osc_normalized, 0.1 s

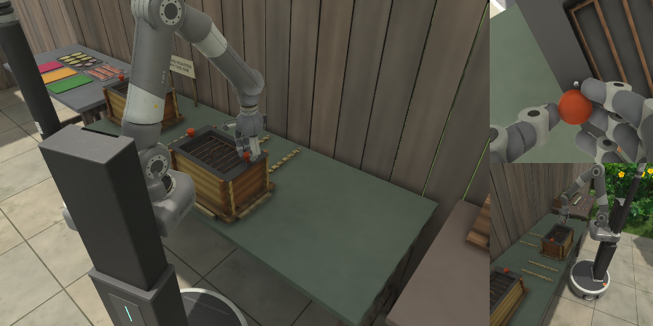R 439 -154 259, 0 0 -100, 74 67 0, 25, tips 0 -22 176, 30 18 177, 0 26 179, -30 16 176. Base. Camera -545 -602 1016, 72 35 -59, 41 -91 -4

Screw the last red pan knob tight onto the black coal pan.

[0.002, 0.003, -0.005, -0.004, 0.003, 0.027, 0.87, 0.000, 0.000, 0.000, 0.000, 0.000, 0.000, 0.000, 0.000, 0.000, 0.000, 0.000, 0.000, 0.000, 0.000, 0.000]
